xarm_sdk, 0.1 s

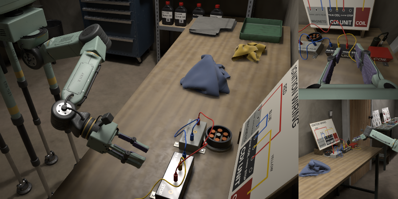R 884 -332 134, 89 13 -43, 13 -99 -1, 40. Base. Camera 1151 -807 712, -35 73 -58, 92 40 -5
arm.set_servo_cartesian([883.9, -332.2, 134.2, -178.2, -64.6, 6.1])
arm.set_gripper_position(280)
base.move(0.0, 0.0, 0.0)

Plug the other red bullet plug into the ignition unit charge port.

arm.set_servo_cartesian([862.4, -334.5, 152.2, -179.3, -53.7, 2.0])
